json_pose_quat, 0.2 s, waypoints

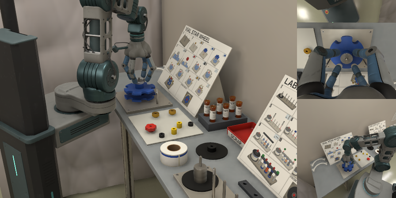R 349 -76 111, 0 0 -100, 96 29 0, 56, tips 0 -38 157, 38 0 158, 0 38 158, -37 0 158. Base. Camera -757 -1177 687, 66 63 -40, 68 -73 -4
{"arm": {"position": [0.349, -0.076, 0.111], "rotation": [0.001, 0.596, 0.803, -0.001], "gripper": 0.056, "thumb": [0.000, -0.038, 0.157], "index": [0.038, 0.000, 0.158], "middle": [0.000, 0.038, 0.158], "ring": [-0.037, 0.000, 0.158]}, "base": [0.000, 0.000, 0.000]}

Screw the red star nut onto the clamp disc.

{"arm": {"position": [0.348, -0.079, 0.120], "rotation": [0.001, 0.594, 0.804, -0.001], "gripper": 0.057, "ring": [-0.038, 0.000, 0.158]}}
